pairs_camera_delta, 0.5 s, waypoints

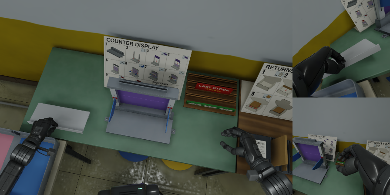R 288 153 847, -59 -4 81, 23 -96 12, 19, tips 15 30 124, 22 63 125, 4 64 125, -12 64 122, -27 66 109. L -445 143 1106, 7 10 99, -12 99 -9, 0, tips 15 -44 123, 25 -55 126, 6 -56 126, -10 -41 58, -21 -40 53. Base. Camera 1163, 2 -37 -93

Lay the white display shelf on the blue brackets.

R: position x=+0 y=+0 z=+1 grip=-1 thumb thumb_x=+0 thumb_y=+0 thumb_z=+0 index index_x=+0 index_y=+0 index_z=+0 middle middle_x=+0 middle_y=+0 middle_z=+0 ring ring_x=+0 ring_y=+0 ring_z=+0 little little_x=+0 little_y=+0 little_z=+0 | L: position x=+0 y=-2 z=-6 rotation rx=+3.5 ry=+0.7 rz=-0.1 thumb thumb_x=+7 thumb_y=-41 thumb_z=-27 index index_x=-8 index_y=+27 index_z=-14 middle middle_x=-2 middle_y=+23 middle_z=-15 ring ring_x=+0 ring_y=-1 ring_z=-1 little little_x=+0 little_y=-1 little_z=-2 | base forward=+0 left=+0 turn_left=+0.0
